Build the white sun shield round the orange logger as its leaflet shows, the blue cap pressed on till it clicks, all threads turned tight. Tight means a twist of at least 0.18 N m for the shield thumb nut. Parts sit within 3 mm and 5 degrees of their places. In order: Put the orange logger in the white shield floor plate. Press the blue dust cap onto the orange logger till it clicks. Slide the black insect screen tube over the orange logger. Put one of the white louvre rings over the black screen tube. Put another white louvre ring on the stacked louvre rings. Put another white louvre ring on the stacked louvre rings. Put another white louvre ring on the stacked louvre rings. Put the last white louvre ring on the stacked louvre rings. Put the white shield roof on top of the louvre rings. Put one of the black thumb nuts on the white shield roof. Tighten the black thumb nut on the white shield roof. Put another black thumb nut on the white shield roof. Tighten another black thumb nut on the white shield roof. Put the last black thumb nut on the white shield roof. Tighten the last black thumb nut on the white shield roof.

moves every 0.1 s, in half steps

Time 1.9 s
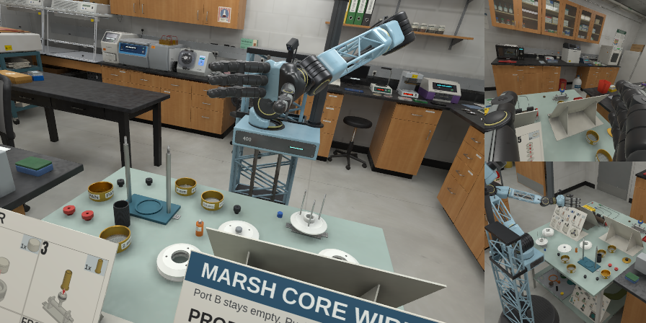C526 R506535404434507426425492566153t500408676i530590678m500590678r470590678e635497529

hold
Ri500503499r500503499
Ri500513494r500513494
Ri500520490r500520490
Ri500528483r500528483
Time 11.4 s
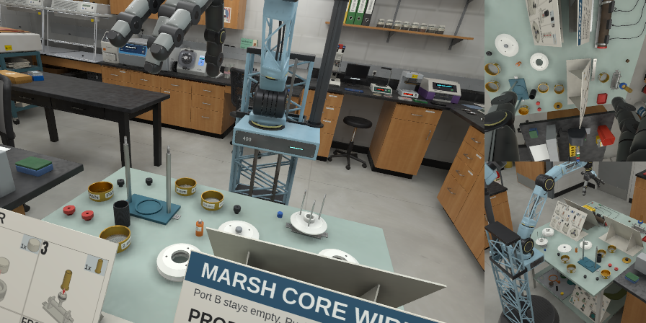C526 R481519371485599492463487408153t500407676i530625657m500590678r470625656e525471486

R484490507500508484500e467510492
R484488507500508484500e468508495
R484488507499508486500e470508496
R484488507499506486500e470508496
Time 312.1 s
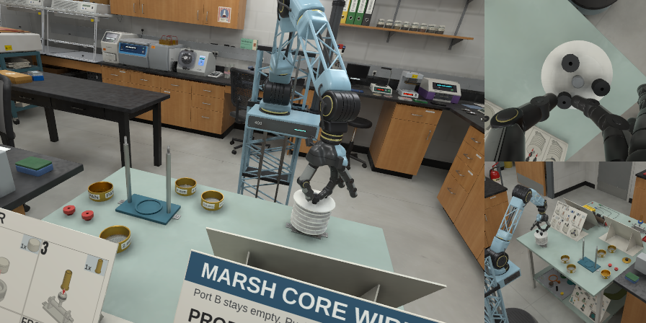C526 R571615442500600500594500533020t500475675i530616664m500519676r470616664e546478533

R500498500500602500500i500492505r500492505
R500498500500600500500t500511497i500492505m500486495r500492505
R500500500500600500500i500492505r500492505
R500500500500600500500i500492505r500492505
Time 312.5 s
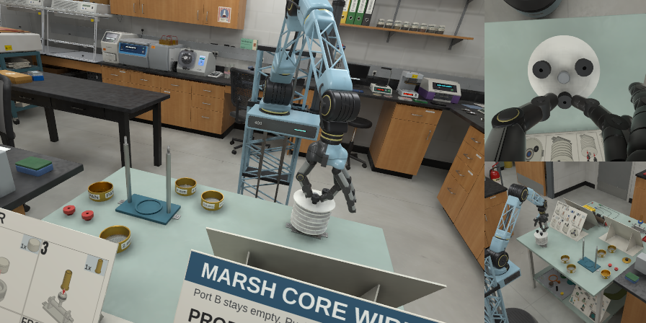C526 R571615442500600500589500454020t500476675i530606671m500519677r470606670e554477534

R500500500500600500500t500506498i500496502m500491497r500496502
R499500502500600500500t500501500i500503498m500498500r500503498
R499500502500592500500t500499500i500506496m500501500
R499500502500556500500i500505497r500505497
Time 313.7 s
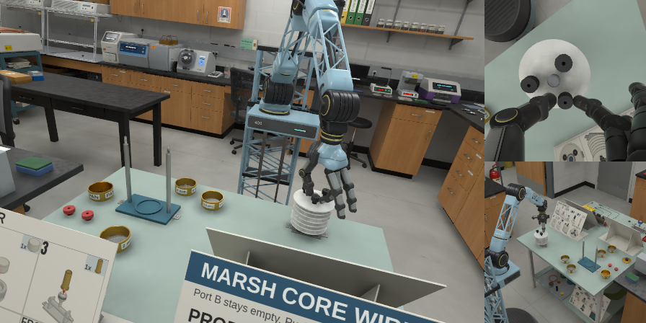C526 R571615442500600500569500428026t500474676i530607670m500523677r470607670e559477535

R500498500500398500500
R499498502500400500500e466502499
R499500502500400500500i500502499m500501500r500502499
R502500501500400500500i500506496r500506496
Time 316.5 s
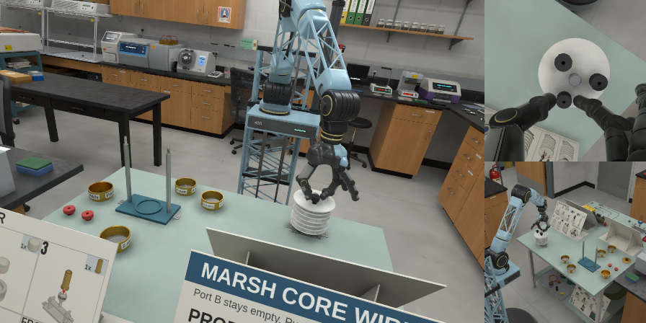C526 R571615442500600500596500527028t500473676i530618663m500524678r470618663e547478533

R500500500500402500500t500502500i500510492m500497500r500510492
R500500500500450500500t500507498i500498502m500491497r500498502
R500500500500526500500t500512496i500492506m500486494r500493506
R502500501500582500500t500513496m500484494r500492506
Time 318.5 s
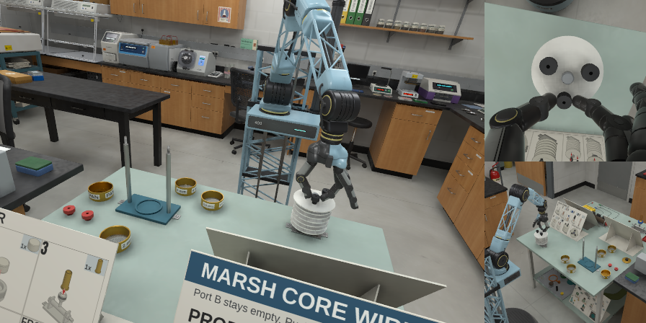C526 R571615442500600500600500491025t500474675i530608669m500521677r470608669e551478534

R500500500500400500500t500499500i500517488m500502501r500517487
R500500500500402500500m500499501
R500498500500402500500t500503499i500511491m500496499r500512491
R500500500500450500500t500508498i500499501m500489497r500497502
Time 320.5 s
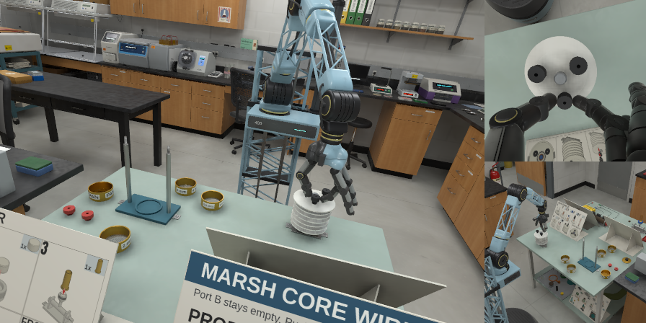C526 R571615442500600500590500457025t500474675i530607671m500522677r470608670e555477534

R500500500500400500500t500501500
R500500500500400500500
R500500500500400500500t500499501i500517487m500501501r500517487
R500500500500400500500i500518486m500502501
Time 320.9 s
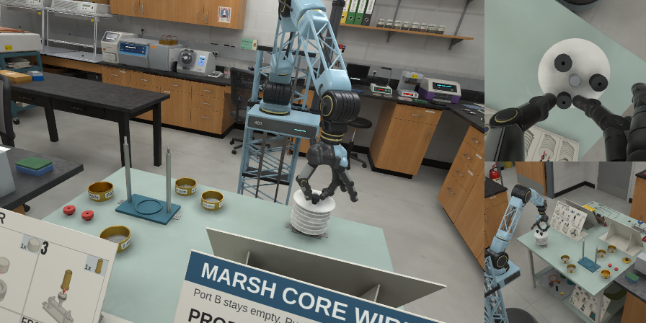C526 R571615442500600500596500526026t500473676i530615665m500522678r470616664e546478533

R500500500500400500500t500503499i500513490m500497499r500512491e464508495
R500500500500426500500t500507498i500499501m500490497r500498501
R502500501500464500500t500512496i500492506m500483494r500493506
Rr500492506
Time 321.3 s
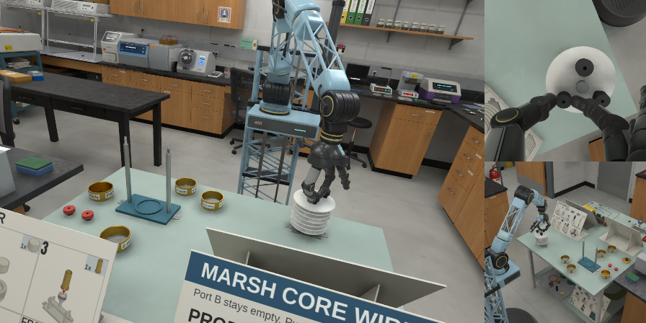C526 R571615442500600500576500564020t500475675i530617663m500518676r470618663e541479533

Rt500512496i500492506m500486495r500492506
R500498500i500492505r500492506
R500498500500510500500i500492505r500492505
R500498500500544500500i500492505r500492505
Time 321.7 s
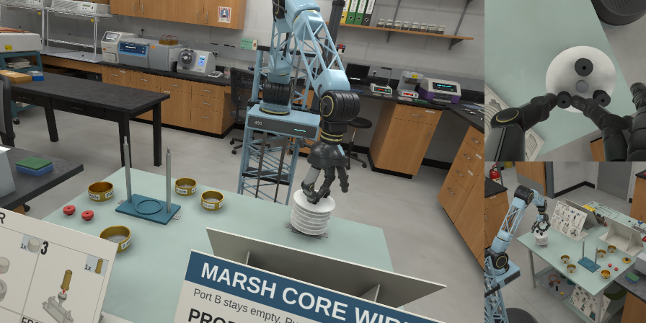C526 R571615442500600500580500560020t500475675i530608669m500518677r470608670e541479533

R500500500500578500500i500492505r500493504
R502500501500596500500i500492505r500493504
R500498500500600500500i500492504r500494503
R500498500500600500500
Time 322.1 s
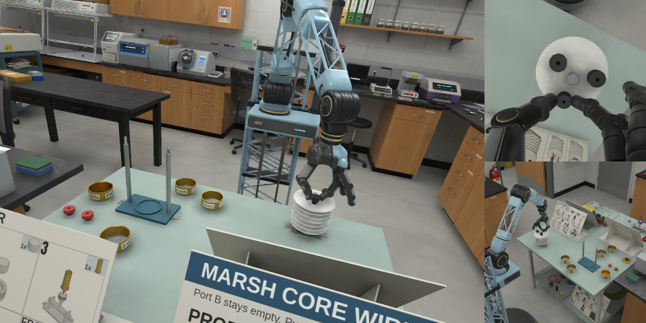C526 R571615442500600500600500497020t500476675i530598675m500518677r470600674e548478533

R499500502500600500500r500496502
R499500502500600500500i500497501r500496502
R499498502500600500500
R499500502500600500500t500506498i500499500m500491497r500499500
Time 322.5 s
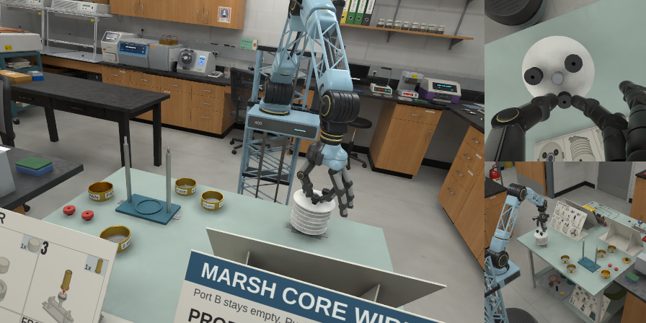C526 R571615442500600500574500433020t500476675i530595676m500519677r470596676e556477534

R501500503500600500500t500501500i500501500m500498500r500502499
R500500504500582500500t500499500i500502499m500499500
R501500503500514500500m500500499
R499500502502444501500t500498500m500500499
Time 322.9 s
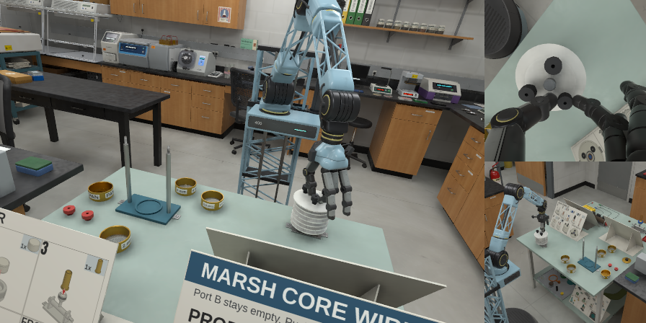C526 R571615442500600500548500412023t500475675i530596675m500521677r470598675e562477535

R497500501502406501500
R499500502500398500500
R499500502500398500500e464502498
R497500501500400500500t500501500
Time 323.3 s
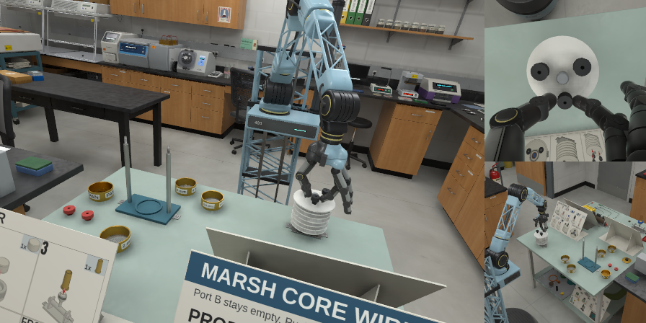C526 R571615442500600500594500465025t500474675i530596675m500522677r470598675e554477534

R500500500500400500500
R500500500500400500500
R500500500500400500500t500499500i500528482m500500501r500526482
R503500499500400500500t500501500
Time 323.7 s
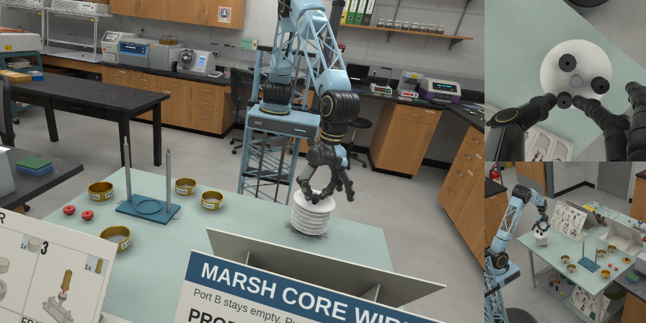C526 R571615442500600500594500535025t500474676i530611668m500522677r470611667e546478533

R502498501500418500500t500505498i500518488m500493498r500517488
R500498500500486500500t500510497i500497502m500487495r500496503
R502500501500558500500t500512496m500485494r500492506
R503500499500596500500t500512497i500492506r500492506
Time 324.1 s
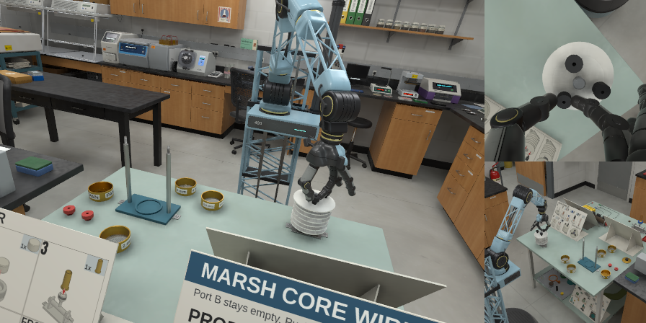C526 R571615442500600500594500533020t500475675i530616664m500518676r470615665e544479533

R500500500500602500500i500492505r500492505
R500500500500602500500i500492505r500492505
R500500500500600500500i500492505r500492505
R500500500500600500500i500492505m500486495r500492505
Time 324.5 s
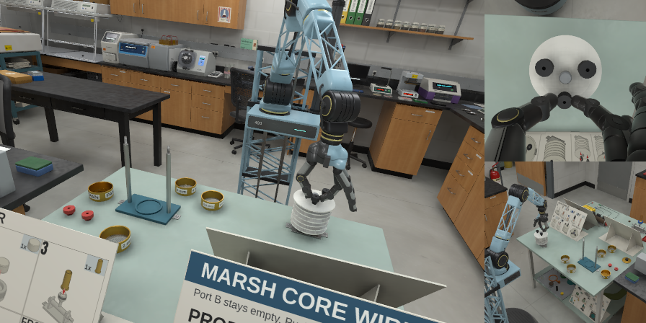C526 R571615442500600500593500463020t500476675i530606670m500519677r470606670e552478534

R499500502500600500500i500492505r500492505
R499500502500600500500t500506498i500497502m500491497r500497502
R499500502500600500500t500501500i500503498m500498500r500503498
R499500502500582500500t500499500i500506496m500499500r500506496e541500505
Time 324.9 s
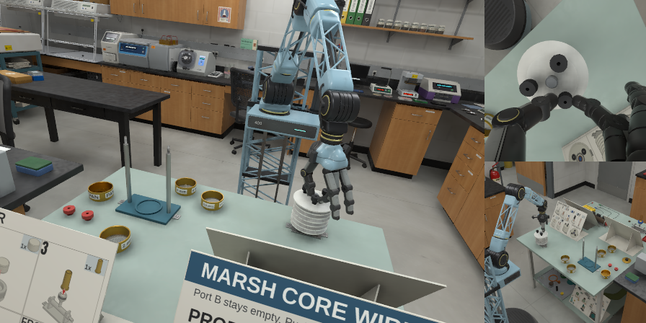C526 R571615442500600500546500411022t500476676i530603672m500521677r470603672e560477535

R499500502500514500500t500498500m500499499
R499500502500442500500t500498500m500499499
R497500501500404500500r500501500
R500500500500398500500
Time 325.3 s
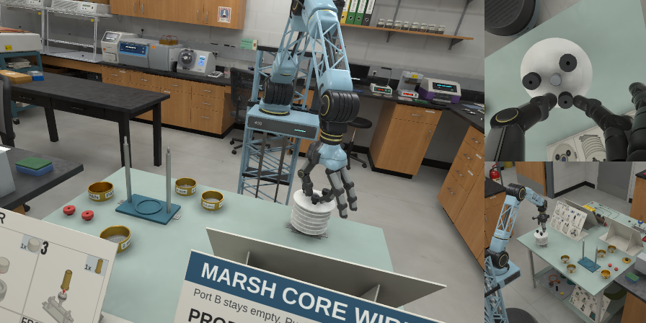C526 R571615442500600500576500435025t500474676i530607670m500522677r470607670e558477535

R502500501500400500500
R500500500500400500500
R497500501500400500500
R500500500500400500500
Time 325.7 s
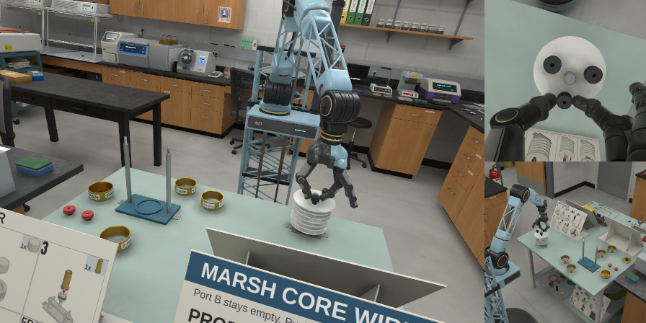C526 R571615442500600500600500500024t500474676i530607670m500521677r470607670e550478534

R500500500500400500500t500502500i500518487m500503501r500518487
R500500500500400500500i500517488m500500501
R502500501500418500500t500506498i500510493m500493498r500510492
R502500501500488500500t500510496i500495504m500486495r500497502
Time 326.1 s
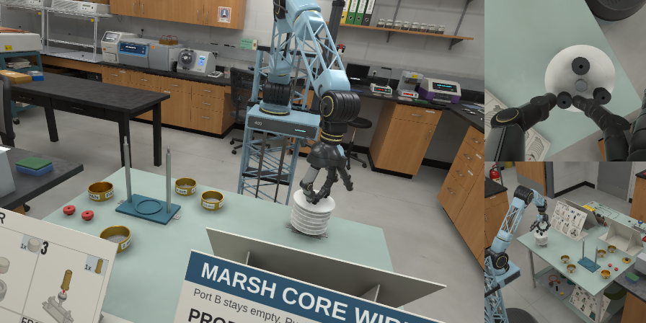C526 R571615442499600500582500558022t500475676i530622659m500520677r470621660e542480533

R503500499498558499500t500511496m500485494r500492506
R503498499498596499500t500511496i500492506m500486495r500492506
R500498500500602500500t500511497i500492506r500492506
R500498500500602500500i500492505r500492505
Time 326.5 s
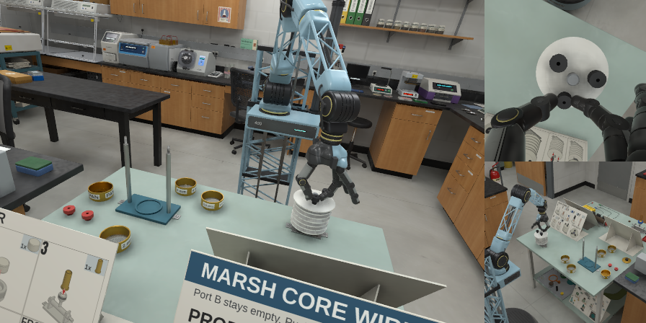C526 R571616442500600500600500497020t500476675i530612667m500519676r470612667e548478533

R500498500500600500500i500492505r500492505
R500498500500600500500i500492505r500492505
R500500500500600500500i500492505r500492505
R499498502500600500500t500506498i500496502m500491497r500497502e548496505
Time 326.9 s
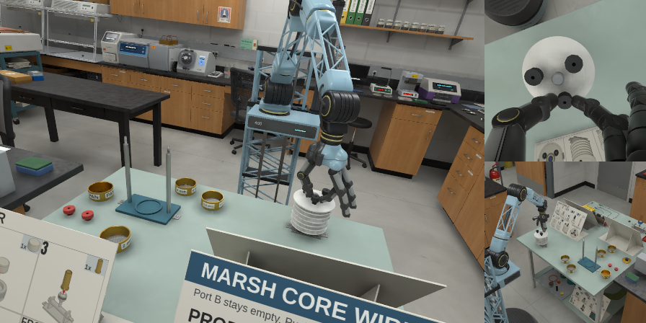C526 R571616442500600500574500433020t500477675i530602673m500519677r470602673e556477534

R499498502500600500500t500501500i500503498m500498500r500503498
R498500499500584500500t500499500i500506496m500500499r500506496
R496500500500514500500i500505497m500500499
R496500500500444500500t500498500m500500499
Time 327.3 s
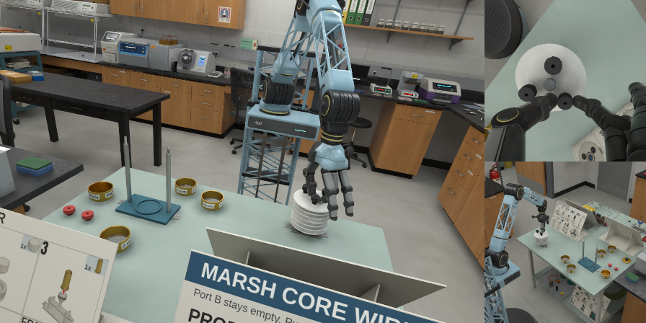C526 R571615442500600500548500412023t500476675i530607670m500522677r470607670e562477535

R497500501500406500500
R500500500500398500500
R502500501500398500500
R499498502500400500500m500499500
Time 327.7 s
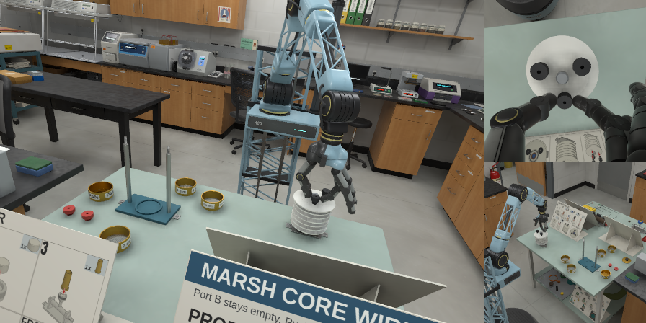C526 R571615442500600500594500465025t500474676i530607670m500522677r470608669e554478534

R499500502500400500500
R500500500500400500500
R500500500500400500500t500499500i500518487m500500501r500517488
R500498500500400500500t500501500m500501501
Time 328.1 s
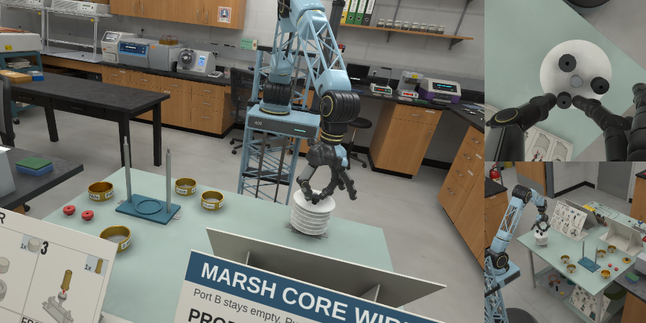C526 R571615442500600500596500526025t500474676i530611668m500522677r470612667e545479533

R500500500500418500500t500505499i500511492m500495499r500510493
R500500500500488500500t500510497i500496503m500488496r500497503
R503500499500558500500t500511496m500485494r500492507
R503500499498596499500i500492506m500487495r500491507
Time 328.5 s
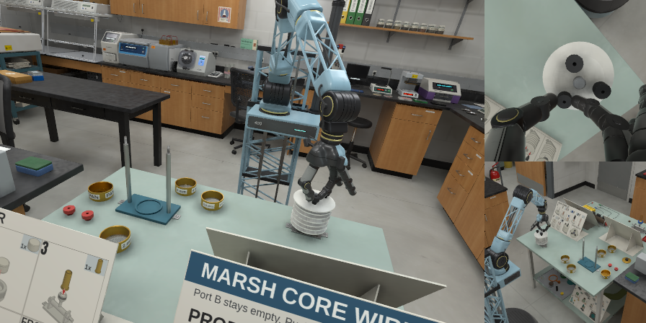C526 R571615442499600500594500533020t500475675i530617663m500519676r470617663e543479533

R502500501498602499500t500511496i500492506m500486495r500492506
R501500503500602500500i500492505r500494504
R500500500500602500500i500492505r500497502e548494505
R499500497500602500500t500511497i500492505
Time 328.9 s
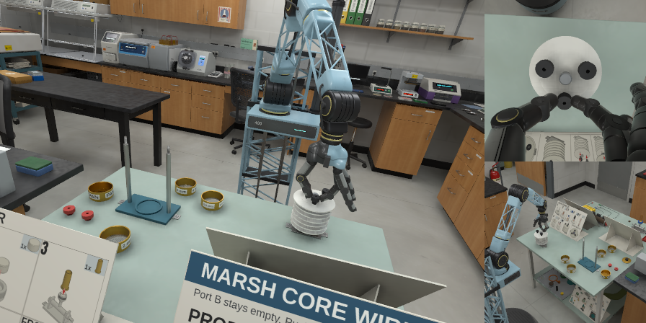C526 R571616442500600500593500463020t500476675i530608670m500519677r470606672e552478534

R498498499500602500500i500492505
R498498499500602500500t500506498i500496502m500491497r500502499
R496500495500600500500t500500499i500503498m500498500r500501500
R493500496500592500500t500498500i500506496m500501500
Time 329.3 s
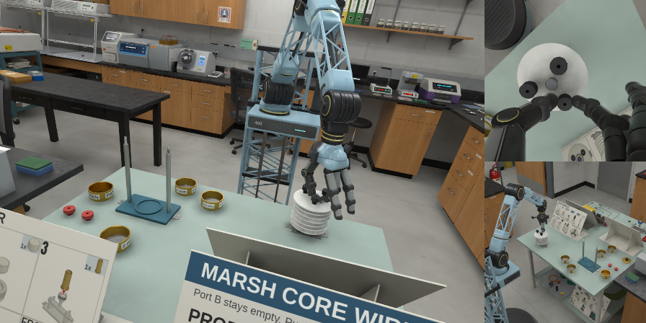C526 R572615442500600500547500412021t500476675i530604672m500520677r470606671e560477535

R494500499500558500500t500498500i500505497
hold
hold
R497500501500494500500
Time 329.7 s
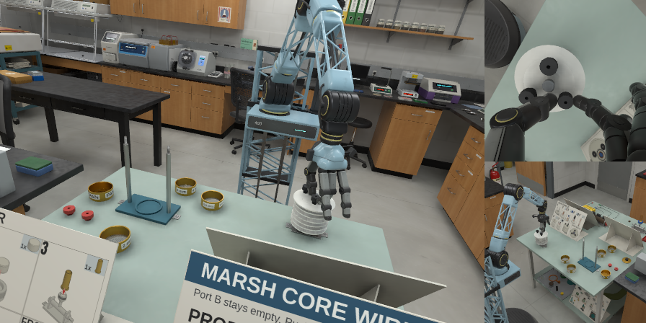C526 R571615442500600500531500405024t500475675i530608670m500523677r470605672e563477535

R499500502500460500500
R500500500500424500500m500497499
R500498500500404500500
R500498500500400500500m500497498
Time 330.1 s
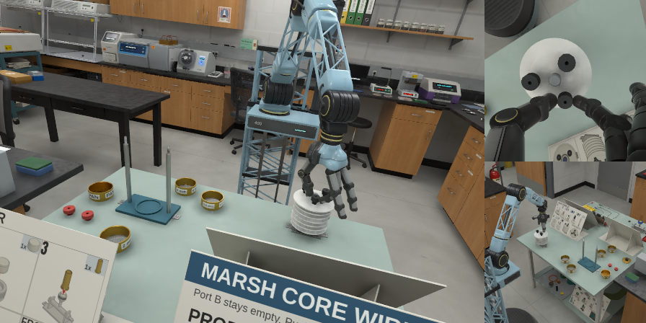C526 R571615442500600500574500433024t500475675i530608670m500522677r470605672e558477534

R501500503500400500500m500497498
R499500502500400500500t500501500m500497499
R500500500500400500500e467502497
R500500500500400500500
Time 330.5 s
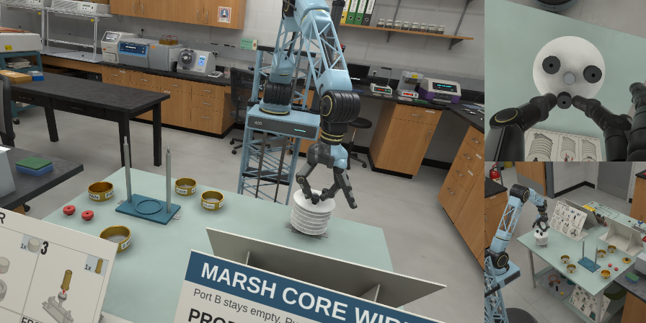C526 R571615442500600500600500498023t500474675i530608670m500520676r470605672e550478534

R500500500500400500500i500516488m500499500r500519485
R500500500500400500500t500506499i500512492m500494499r500516488
R501500498500406500500t500510497i500501499m500488496r500509493
R502500501500440500500t500510497i500492506m500487496r500499501
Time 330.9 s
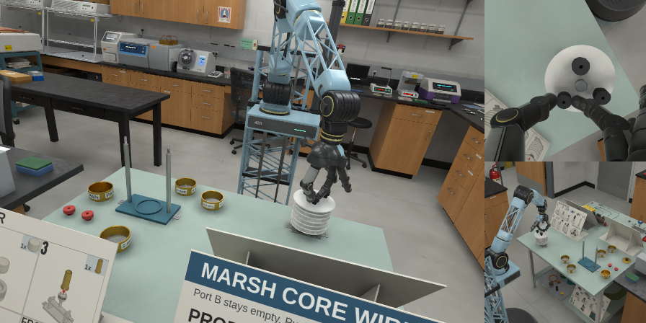C526 R571615442499600500579500561021t500475675i530616664m500519676r470616665e542479533

Rt500512496m500486495r500495504
R503500499i500492505r500495503
Ri500492505r500496503
Ri500492505r500497502
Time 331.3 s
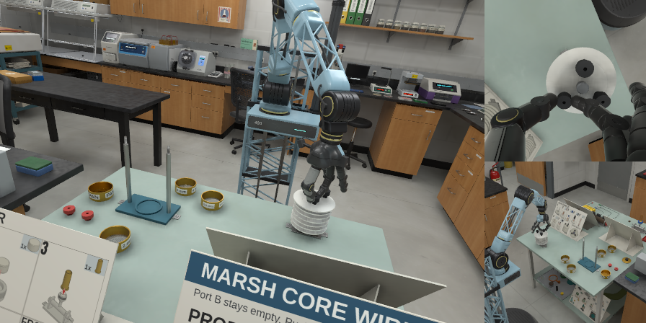C526 R570615443499600500577500564020t500475675i530606671m500519676r470610669e541480532

Rt500517494i500492505m500479491r500496502
Rt500520492i500494503m500474488r500498501
R503500499498512499500m500473488r500497501
R503500499498532499500t500520492i500497501r500495503
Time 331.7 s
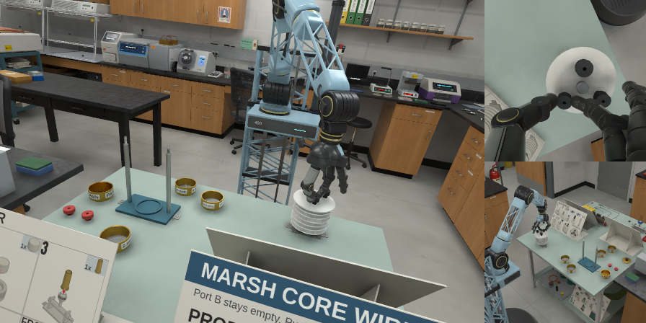C526 R570615443500600500578500562019t500476675i530599675m500519676r470606671e541479533

R504498498500548500500i500496501r500494503
R504498498500556500500r500494503
R504500498500558500500
R503498499498558499500i500499501r500496502
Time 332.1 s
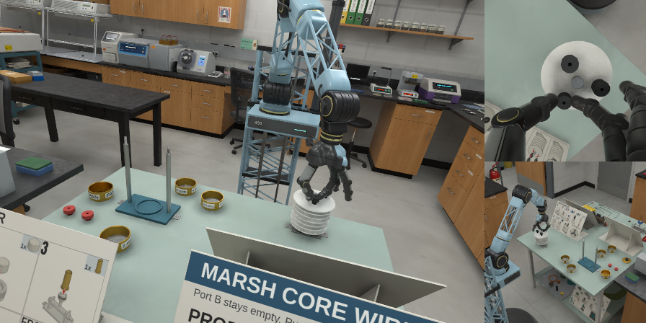C526 R571615442500600500596500527019t500476675i530595676m500518676r470599674e545479533

R501498498500558500500
R500498500500558500500r500496501
R500500500500558500500
R500498500500558500500
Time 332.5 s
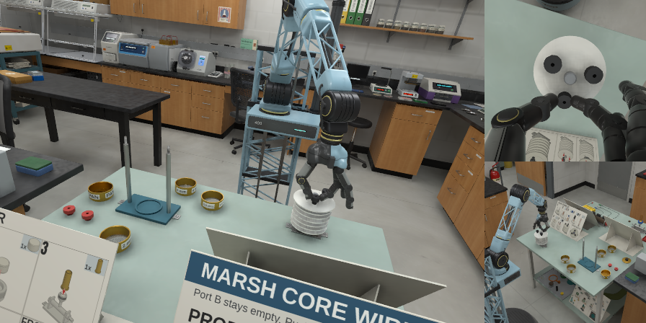C526 R571615442500600500599500488019t500476675i530594676m500518676r470595676e549478534

R500500500500558500500
R500500500500558500500
R499498502500548500500
R501500503500534500500
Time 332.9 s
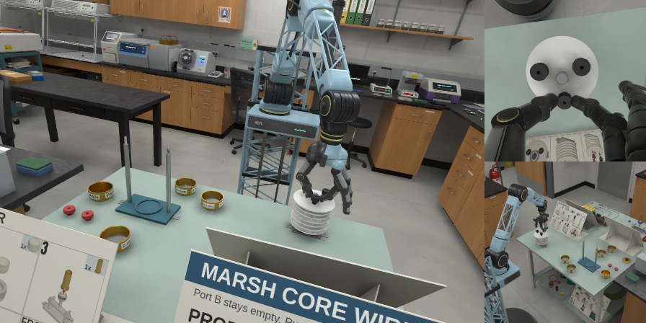C526 R571615442500600500589500454019t500477675i530594677m500518676r470595676e554477534

R500500500500524500500
R497500498500520500500
R498500496500518500500
R497498498499518502500
